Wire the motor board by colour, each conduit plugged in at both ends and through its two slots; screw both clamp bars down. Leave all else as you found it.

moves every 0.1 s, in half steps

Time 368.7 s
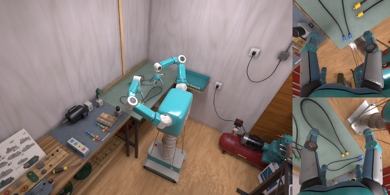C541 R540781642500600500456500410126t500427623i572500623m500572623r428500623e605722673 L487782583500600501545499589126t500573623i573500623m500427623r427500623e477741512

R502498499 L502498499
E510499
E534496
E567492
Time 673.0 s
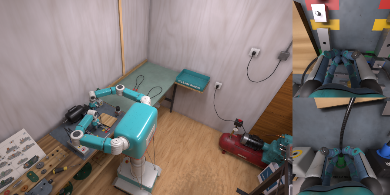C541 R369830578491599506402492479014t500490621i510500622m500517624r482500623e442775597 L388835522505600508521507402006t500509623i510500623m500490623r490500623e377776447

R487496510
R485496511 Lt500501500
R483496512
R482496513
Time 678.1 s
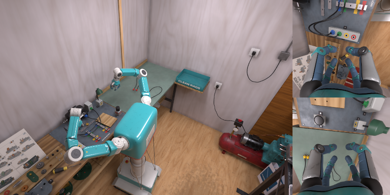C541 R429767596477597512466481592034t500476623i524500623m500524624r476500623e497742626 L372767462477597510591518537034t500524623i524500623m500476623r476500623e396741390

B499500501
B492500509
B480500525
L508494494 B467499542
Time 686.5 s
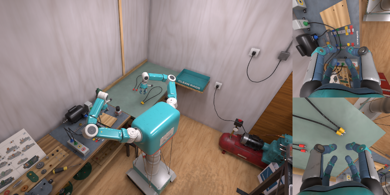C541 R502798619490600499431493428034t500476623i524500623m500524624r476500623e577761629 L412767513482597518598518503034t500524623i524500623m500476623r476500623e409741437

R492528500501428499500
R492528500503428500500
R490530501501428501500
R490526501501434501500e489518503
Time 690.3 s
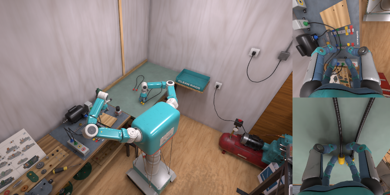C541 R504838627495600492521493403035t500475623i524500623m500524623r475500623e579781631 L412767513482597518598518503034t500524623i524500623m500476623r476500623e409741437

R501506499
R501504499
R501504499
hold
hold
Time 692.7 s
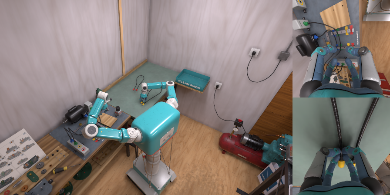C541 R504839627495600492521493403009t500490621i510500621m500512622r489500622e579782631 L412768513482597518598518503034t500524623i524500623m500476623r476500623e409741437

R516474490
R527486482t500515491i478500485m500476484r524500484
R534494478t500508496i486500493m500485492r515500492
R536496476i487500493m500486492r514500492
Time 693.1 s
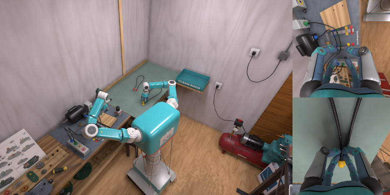C541 R509835623495600492521493403009t500490621i510500621m500513622r489500622e584779631 L412767513482597518598518503034t500524623i524500623m500476623r476500623e409741437

R536498476
R533502479r515500492
R524508485
R516514490t500508496m500486492
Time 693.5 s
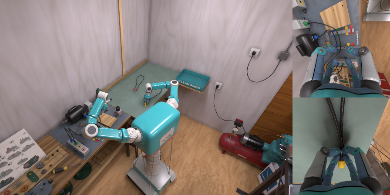C541 R515836619495600492521494402009t500490622i511500622m500513622r489500622e590778630 L412767513482597518598518503034t500524623i524500623m500476623r476500623e409741437

R509516494t500503497i493500495m500492495r509500495
R504516499500500500500t500494500i504500499m500503499r497500499
Rt500487502i512500502m500510502r489500501
R501502499t500486503i514500503m500512503r487500502
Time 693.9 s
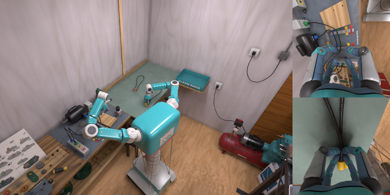C541 R516838619494600492521494402013t500487621i512500620m500513620r486500621e591779630 L412767512482597518598518503034t500524623i524500623m500476623r476500623e409741437

R500486497t500486503i515500504m500514504r487500502
R497470491t500495501i510500502m500514504r492500501
R490460482t500499500i503500500m500510502r498500500
R485456473t500502500i499500500m500501500r501500500
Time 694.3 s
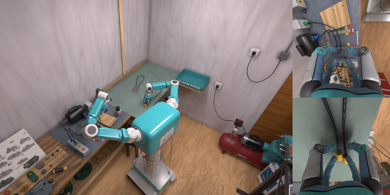C541 R515833617494600492521493402038t500475624i525500624m500527624r475500623e590777630 L412767513482597518598518503034t500524623i524500623m500476623r476500623e409741437

R481456469m500498500
R481460469m500496500
R489474477m500497500
R496488490
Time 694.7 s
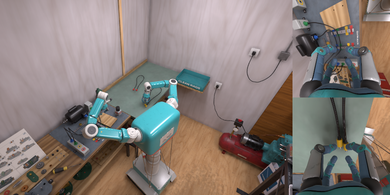C541 R512826611494600492521494402035t500476624i524500623m500525624r476500623e585775631 L412768513482597518598518503034t500524623i524500623m500476623r476500623e409741437

hold
hold
hold
R504512513500496500500
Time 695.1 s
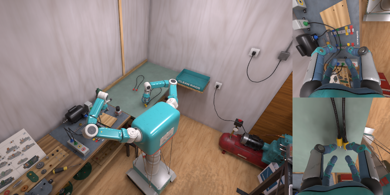C541 R511826611494600492522494403034t500476624i524500623m500524624r476500623e585775631 L412767513482597518598518503034t500524623i524500623m500476623r476500623e409741437

R507528524500492500500
R510534527500492500500
R508532526500492500500
R507530516500494500500e504506499
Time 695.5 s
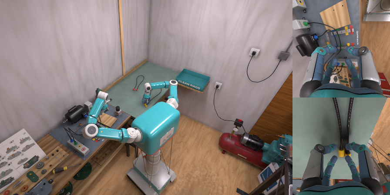C541 R513833617495600491528493404034t500476624i524500623m500524624r476500623e587778630 L412767513482597518598518503034t500524623i524500623m500476623r476500623e409741437

R503528506
R501520501
R500514500
R501510499
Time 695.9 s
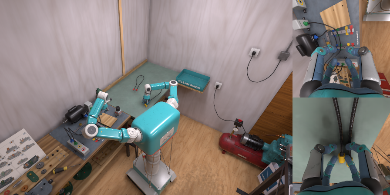C541 R513837617495600491528493404031t500476624i524500623m500521623r476500623e587779630 L412767512482597518598518503034t500524623i524500623m500476623r476500623e409741437

Rm500503501
R501506499
Rm500504501
Rm500505501
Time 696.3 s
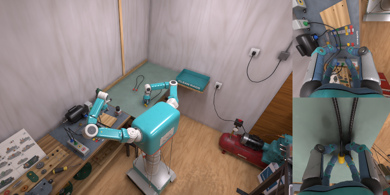C541 R513837617496600492528493404031t500476624i523500623m500521623r476500623e587779630 L412768512482597518598518503034t500524623i524500623m500476623r476500623e409741437

hold
Ri501500500m500505501
R500506497m500505501
Rm500506502
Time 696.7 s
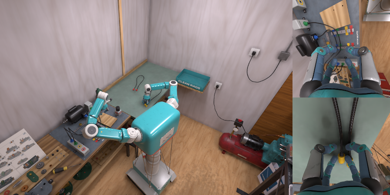C541 R513837617496600492528493404032t500476624i524500622m500522622r476500623e587779630 L412767512482597518598518503034t500524623i524500623m500476623r476500623e409741437

hold
Rt500505500i498500501m500501502r505500500
Rt500513500i490500501m500492502r512500500
Rt500513500m500491502r512500500
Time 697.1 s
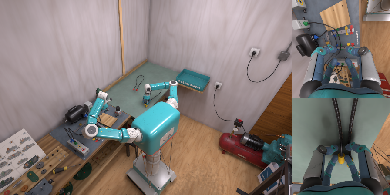C541 R513837617496600492528493404023t500483624i522500624m500520624r481500624e587779630 L412767512482597518598518503034t500524623i524500623m500476623r476500623e409741437

Rt500507499i499500500m500489500
R499506499499500501500t500504498i494500497m500494497r507500497
Rt500511494i482500491m500481490r520500490
Rt500519489i470500484m500470481r531500480
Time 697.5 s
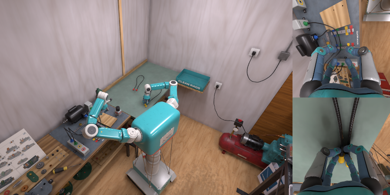C541 R513837617495599491528493404013t500492621i513500620m500518624r483500624e587779630 L412768512482597518598518503034t500524623i524500623m500476623r476500623e409741437

Rt500523484i467500478m500463473r538500472
R501504499t500519486i475500482
hold
hold
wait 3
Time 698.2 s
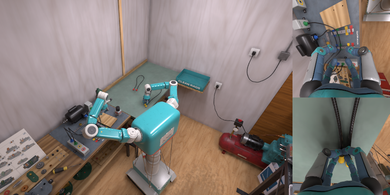C541 R513837617495599491528493404010t500495620i509500620m500518624r483500624e587779630 L412767512482597518598518503034t500524623i524500623m500476623r476500623e409741437

R500498500
hold
Rr537500472
hold
hold
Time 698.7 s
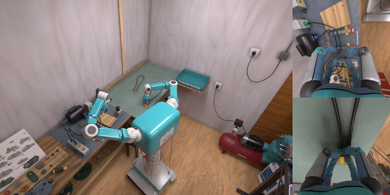C541 R513837617495599491528493404010t500495620i509500620m500518624r484500624e587779630 L412767513482597518598518503034t500524623i524500623m500476623r476500623e409741437

R501500499t500513490i481500486m500468478r532500478
R501504499t500500497i495500496m500483490r516500490
R501506499t500486502i510500503m500500498r498500498
Rt500482503i514500504m500504499r494500499
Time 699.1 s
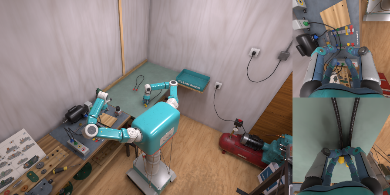C541 R513837617495599491528493404010t500495619i509500619m500518624r483500624e587779630 L412767512482597518598518503034t500524623i524500623m500476623r476500623e409741437

Rt500483504i516500504m500505499r493500499
Rt500492502i513500503m500505500r494500500
Ri505500501m500505501r495500500
Ri503500501m500504501r499500500
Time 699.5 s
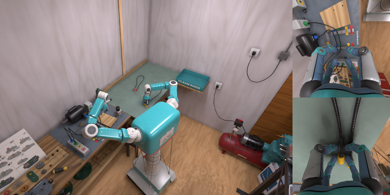C541 R513838617495599491528493404031t500477623i522500622m500522622r476500623e587780630 L412768513482597518598518503034t500524623i524500623m500476623r476500623e409741437

Rr501500500
R501502499t500502500i502500501r501500500
Rt500510500i492500501m500493501r509500500
Rt500512500i489500500m500491501r511500500
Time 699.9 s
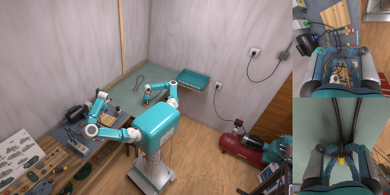C541 R513838617495599491528493404030t500478623i522500623m500522622r476500623e587780630 L412767513482597518598518503034t500524623i524500623m500476623r476500623e409741437

R501502499t500511500i488500500m500490501r511500500
Ri494500500m500503500r499500500
Rt500503498i496500498m500494497r507500497
Rt500514492i482500490m500478489r522500489
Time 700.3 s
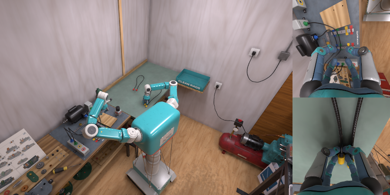C541 R513838617495599491528493404019t500488624i513500624m500521624r479500624e587780630 L412767513482597518598518503034t500524623i524500623m500476623r476500623e409741437

Rt500521486i472500480m500466480r534500480
Rt500525483i467500474m500462474r538500474
Ri469500475
hold
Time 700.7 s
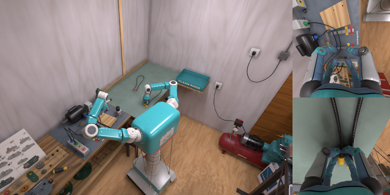C541 R513839617495599491528493404014t500490622i511500622m500518623r482500624e587780630 L412767513482597518598518503034t500524623i524500623m500476623r476500623e409741437

Rr536500474
hold
hold
R503478500501502499500
R504456501503510500500
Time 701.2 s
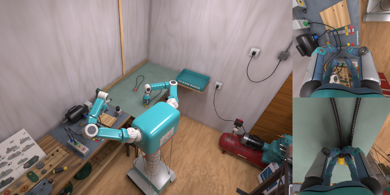C541 R513836618495600492526493404014t500490622i511500622m500518623r482500624e587779630 L412768513482597518598518503034t500524623i524500623m500476623r476500623e409741437

R507438507510532502500
R510432513517556500500
R510428518523576500500
R511426520525584503500
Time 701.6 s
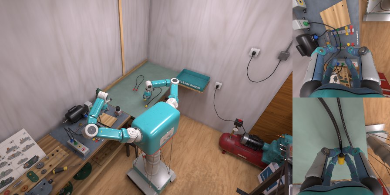C541 R515821621494599508481507402014t500490622i510500622m500518623r482500624e589772630 L412767513482597518598518503034t500524623i524500623m500476623r476500623e409741437

R513424521525588509500
R513424521525588512500
R511424520525588517500
R511426520527586524500
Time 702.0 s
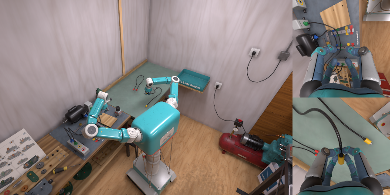C541 R517807626496596529430518431014t500490622i510500622m500518623r482500624e588764629 L412767513482597518598518503034t500524623i524500623m500476623r476500623e409741437

R513426519528582531500
R511424517528580537500e504456490
R510424518526578541500e509446486
R510426518526578544500e504448484
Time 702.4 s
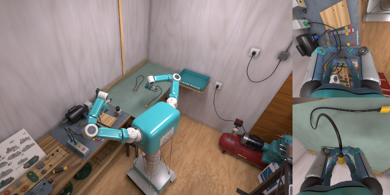C541 R519790631496586551401502487014t500490622i510500622m500518623r482500624e589755627 L412767513482597518598518503034t500524623i524500623m500476623r476500623e409741437

R513426519528574548500e506452483
R513426519526570553500e509450480
R511426517528568557500e506458483
R510424518529564561500e506464483
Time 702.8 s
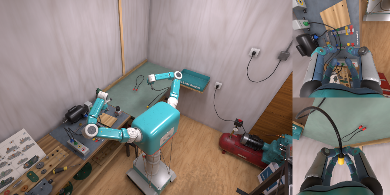C541 R522772636497569572420456540014t500490622i510500622m500518623r482500624e591745623 L412768513482597518598518503034t500524623i524500623m500476623r476500623e409741437

R508424520528554563500e511470483
R511418520528544563500e519472482
R514408520528524557500
R513396519531502548500
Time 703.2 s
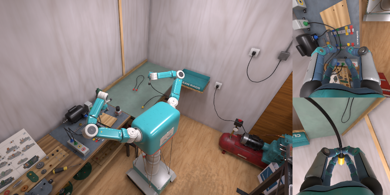C541 R524753642490550586460419542014t500491622i510500622m500518623r482500624e595739619 L412767513482597518598518503034t500524623i524500623m500476623r476500623e409741437

R515384519532484539500
R515378519535474533500
R513374519535470533500
R513374519534470534500
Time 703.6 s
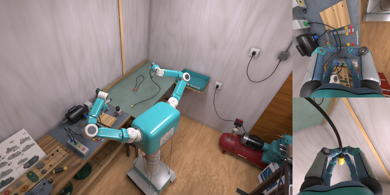C541 R526729646467524591476404517013t500491622i510500622m500518623r482500624e609741614 L412767513482597518598518503034t500524623i524500623m500476623r476500623e409741437

R513374516534472537500
R510384513531478537500
R506426506520486526500
hold
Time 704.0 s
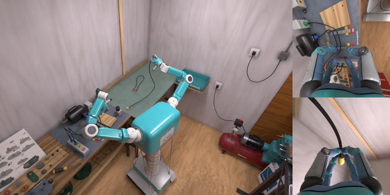C541 R527705649450495586499400494013t500491622i510500623m500518623r482500624e616744611 L412767513482597518598518503034t500524623i524500623m500476623r476500623e409741437

hold
hold
R501498499
hold
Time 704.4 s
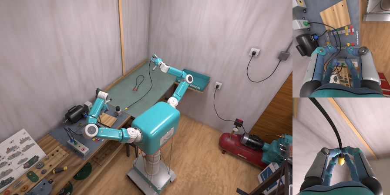C541 R527705649450495586499400494013t500490622i510500623m500518623r482500624e616744611 L412767513482597518598518503034t500524623i524500623m500476623r476500623e409741437

hold
hold
hold
hold
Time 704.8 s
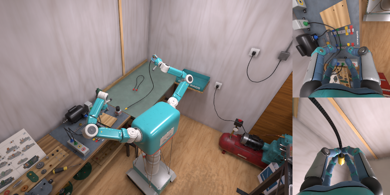C541 R527705649450495586499400494014t500490622i510500623m500518623r482500624e616744611 L412767513482597518598518503034t500524623i524500623m500476623r476500623e409741437

R501444501511494523500
R503390506521486544500
R504372504522484554500
R504372504522486557500e476486510
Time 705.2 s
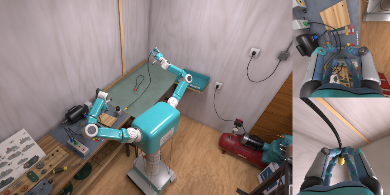C541 R527683650449467579532407482014t500490622i510500623m500518623r482500624e614743612 L412767513482597518598518503034t500524623i524500623m500476623r476500623e409741437

R503374503522486557500
R501376501522486554500
R501392501518490544500
R501410501512492533500
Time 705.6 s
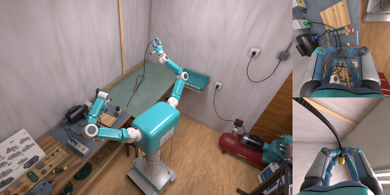C541 R527657650459439568565428474014t500490622i510500623m500518623r482500624e604739616 L412768513482597518598518503034t500524623i524500623m500476623r476500623e409741436

R503430500507496518500
R503446497e475478497
R504454496503500503500
R503456497501500501500
